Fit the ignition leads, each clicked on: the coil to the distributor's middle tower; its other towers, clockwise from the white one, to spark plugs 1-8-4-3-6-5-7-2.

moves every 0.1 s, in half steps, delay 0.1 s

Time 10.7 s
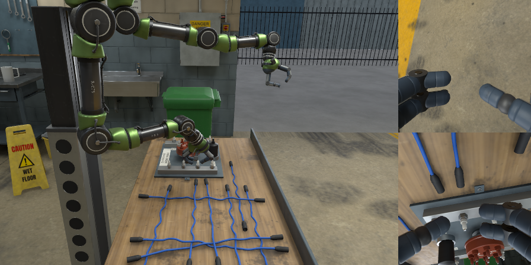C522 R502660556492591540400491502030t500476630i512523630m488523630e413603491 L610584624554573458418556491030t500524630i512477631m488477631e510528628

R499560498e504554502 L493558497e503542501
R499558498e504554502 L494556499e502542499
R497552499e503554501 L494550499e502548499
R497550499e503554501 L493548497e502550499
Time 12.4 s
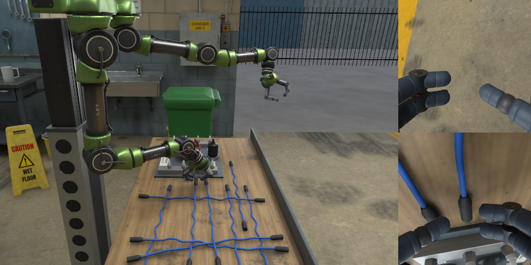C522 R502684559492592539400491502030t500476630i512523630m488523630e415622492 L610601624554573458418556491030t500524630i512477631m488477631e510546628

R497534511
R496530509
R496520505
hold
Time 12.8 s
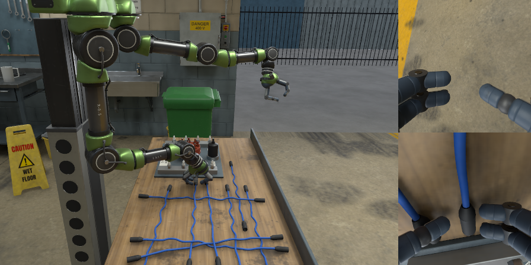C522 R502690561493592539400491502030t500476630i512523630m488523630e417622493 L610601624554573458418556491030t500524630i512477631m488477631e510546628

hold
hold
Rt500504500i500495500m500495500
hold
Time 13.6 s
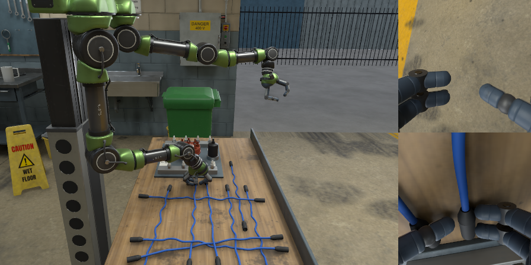C522 R502691562493592539400492502019t500482629i512518630m488517630e417622493 L610601624554573458418556491030t500524630i512477631m488477631e510546628

Rt500504501i500496501m500495500
Rt500500501i500501501m500495500
Rt500504498i500498499m500497498
Rt500513491i500491495m500491494
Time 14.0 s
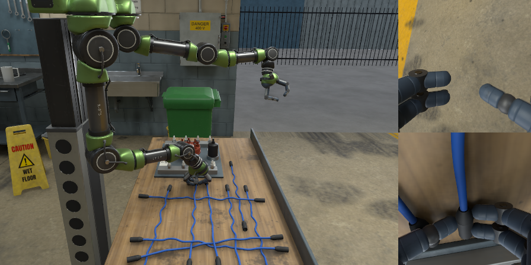C522 R502691562493592539400492502013t500484630i512516630m488514631e417622494 L610601624554573458418556491030t500524630i512477631m488477631e510546628

Rt500520484i500484491m500485490
Rt500521483i500482490m500482488
Rt500518487m500481488
Rt500516490
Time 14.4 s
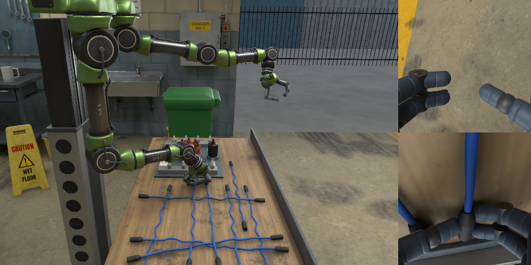C522 R502691562493592539400491502009t500489625i512516629m488514631e417622494 L610601624554573458418556491030t500524630i512477631m488477631e510546628

Ri500481490
hold
R499490498
R499472498
R497446499498500497500t500515492i500482490m500482488
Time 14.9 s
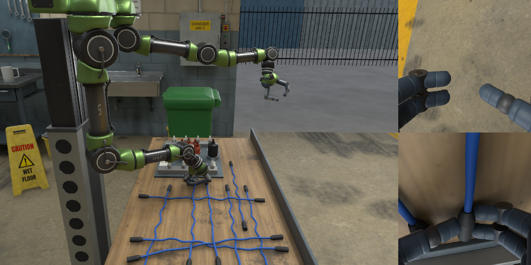C522 R502691562493592538400491502009t500489625i512516630m488514631e417622494 L610601624554573458418556491030t500524630i512477631m488477631e510546628

R496422500490498492500t500511495i500485492m500485490
R495418508477496479500t500510496i500486492
R497430514464492461500m500486491
R500442523457490447500t500513493i500484490m500484489
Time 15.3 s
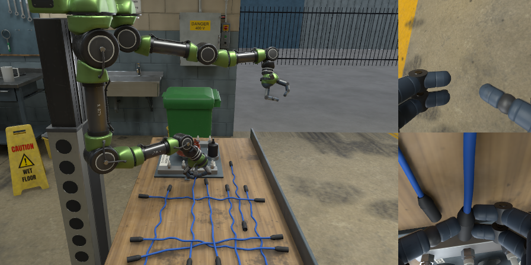C522 R502680562497594534400496502010t500488626i512515630m488513631e416622492 L610601624554573458418556491030t500524630i512477631m488477631e510546628

R504444533459486434500t500516491i500483490m500483488
R507438541463482429500t500517489i500481488m500481486
R507436545466478427500
R507438545467472429500
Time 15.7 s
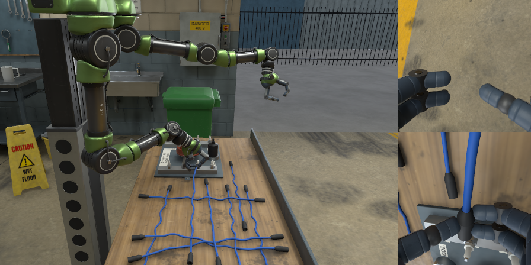C522 R504670567530595511405531491009t500488627i512515630m488513631e417622490 L610601624554573458418556491030t500524630i512477631m488477631e510546628

R506448543466468431500t500516490
R508460542462464436500
R507474541459462438500
R509478544458460441500
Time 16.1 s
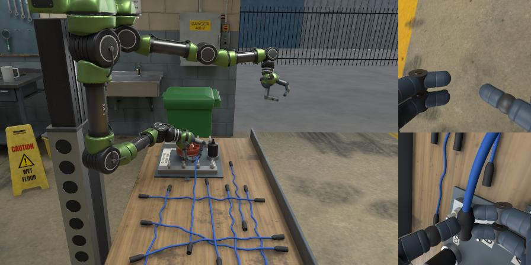C522 R506660574564576502428561466009t500488626i512515630m488513631e418622490 L610601624554573458418556491030t500524630i512477631m488477631e510546628

R509476549460458440500
R511474555463454441500
R509474560465452444500
R505482568462450451500t500516491i500481487
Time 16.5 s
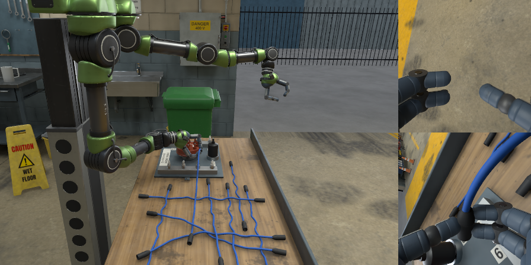C522 R508656583587550506464569437009t500488626i512515630m488513631e419622491 L610601624554573458418556491030t500524630i512477631m488477631e510546628

R500488575457448458500
R494492584449446468500
R488488590443444477500
R482482584447450486500t500515492m500480485
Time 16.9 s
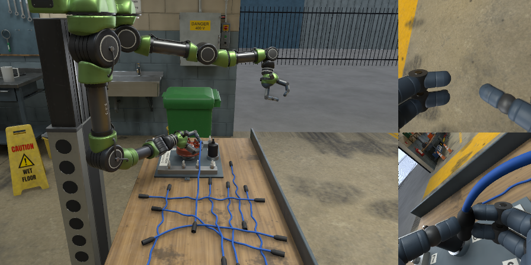C522 R509653596593529524504555417009t500488626i512515630m488513631e420622494 L610601624554573458418556491030t500524630i512477631m488477631e510546628

R483476563457464492500
R483472544467476497500
R481468538475478497500
R479466539477478498500
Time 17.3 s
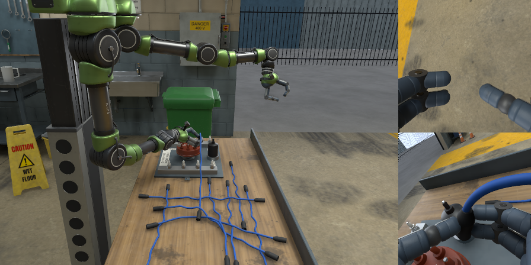C522 R507650609587532537528529409009t500488626i512515630m488513631e422622497 L610601624554573458418556491030t500524630i512477631m488477631e510546628

R477464543477474498500
R468452558468464494500
R465452569461456491500
R487490570469462491500
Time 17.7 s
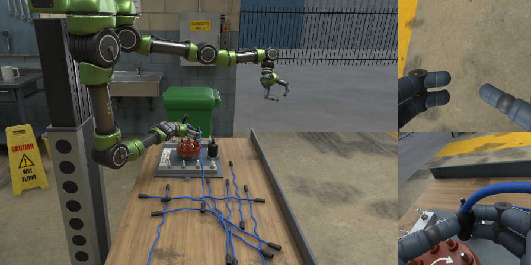C522 R503645616582536545542515411009t500488626i512515630m488513631e423622500 L610601624554573458418556491030t500524630i512477631m488477631e510546628

R512538556480476494500t500515493i500480486m500480484
R527564535
R523558518496496500500
R513536506
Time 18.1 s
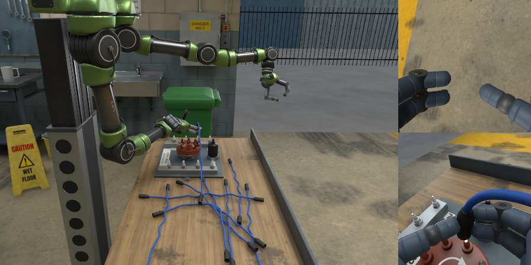C522 R503647627575540553558500418010t500488627i512515629m488513631e428621508 L610601624554573458418556491030t500524630i512477631m488477631e510546628

hold
hold
R498498497t500517491i500482488
hold
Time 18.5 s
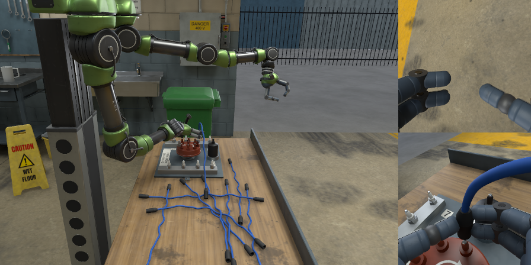C522 R505652628574541553558500419010t500487628i512514629m488513631e429621510 L610601624554573458418556491030t500524630i512477631m488477631e510546628

hold
R497500499496500498500
R496502500492500495500
R494504501490500492500
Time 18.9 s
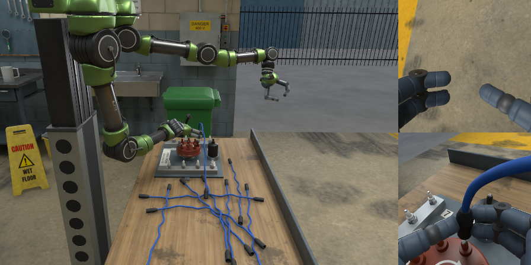C522 R505652628574541553558499419010t500487628i512514629m488513631e429621510 L610601624554573458418556491030t500524630i512477631m488477631e510546628

R491506501490500492500
R493510500491500494500
R494514499492500495500
R496518498t500514494i500484490m500482486
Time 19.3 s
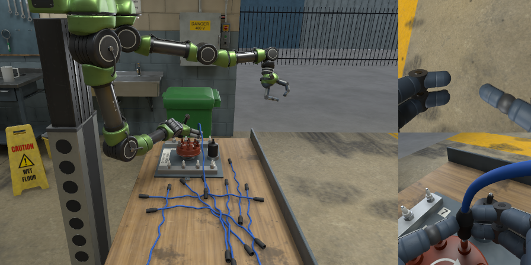C522 R504653629576541551558492419010t500487628i512514629m488513631e429621511 L610601624554573458418556491030t500524630i512477631m488477631e510546628

R496520498t500510497i500487492m500484488
R497520499t500510496
R497520499t500512495
hold
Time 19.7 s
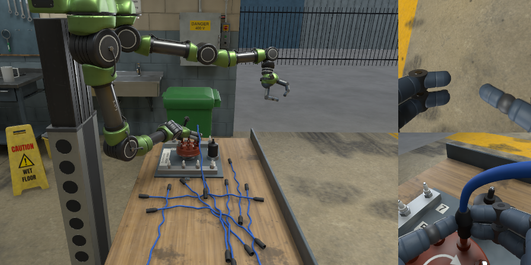C522 R504657629576541550558490419011t500485630i512513629m488513630e430620512 L610601624554573458418556491030t500524630i512477631m488477631e510546628

R498506497t500515492m500484488
Rt500517489i500487491m500483486
Rt500519487i500485490m500481485
Rt500520487i500484490
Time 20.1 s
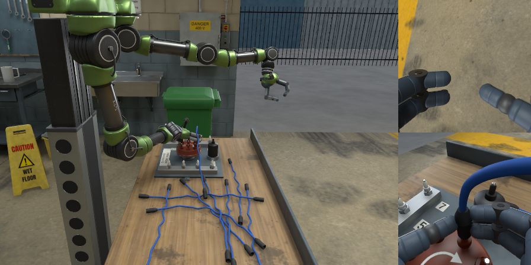C522 R504659629576541550558490419011t500485630i512513628m488513630e430620512 L610601624554573458418556491030t500524630i512477631m488477631e510546628

hold
R499498498
R499500498
R499508498
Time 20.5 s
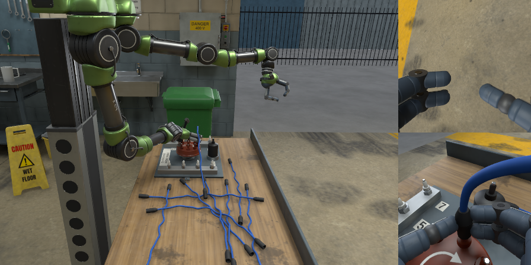C522 R504659629576541550558490419010t500486629i512513628m488513630e430620512 L610601624554573458418556491030t500524630i512477631m488477631e510546628

R499518498
R499528498
R500538500
R502542499
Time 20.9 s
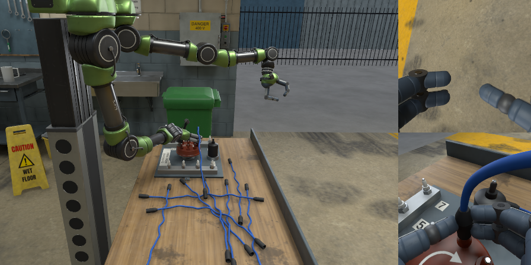C522 R504661629577541550558490419010t500486629i512513629m488513630e430620512 L610601624554573458418556491030t500524630i512477631m488477631e510546628

R502546499t500521483i500485492m500483491
R501544497
R501538497497500502500
R501532497
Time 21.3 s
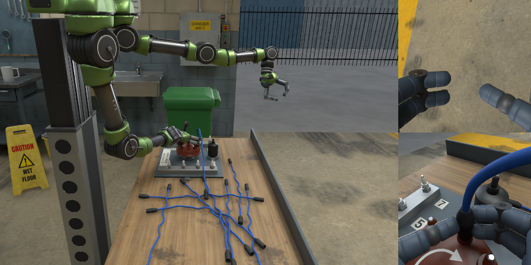C522 R504663629577539550557491419010t500488626i512515628m488514629e431620514 L609600623554573458418556491030t500524630i512477631m488477631e510546628

R500526496
R499514494
R497504495
R497502495
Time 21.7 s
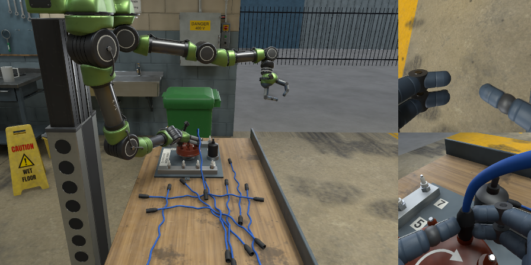C522 R504663629577540549557490418010t500488626i512515628m488514630e431620514 L609601623554573458418556491030t500524630i512477631m488477631e510545628

hold
Rt500518487m500482489
hold
hold
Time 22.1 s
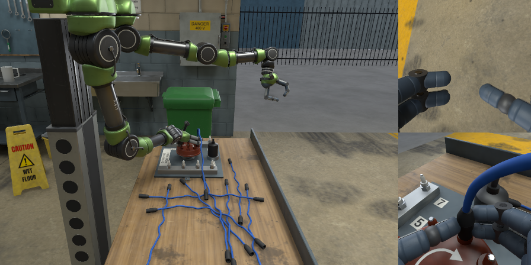C522 R504663629577541549557490419010t500488626i512515628m488514631e430620513 L610601624554573458418556491030t500524630i512477631m488477631e510546628

Rt500514490i500487494m500486492
Rt500505497i500495498m500495497
Rt500499500i500500501m500501500
Rt500498500i500502500m500502500
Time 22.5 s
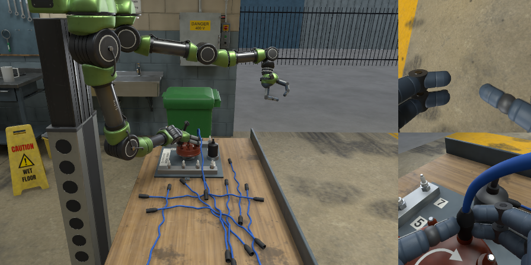C522 R504663629577541549557490419011t500487626i512515629m488513630e430620513 L610601624554573458418556491030t500524630i512477631m488477631e510546628

Rt500497500i500503500m500504500
Rt500497500i500504500m500505500
hold
Rt500498500i500501500
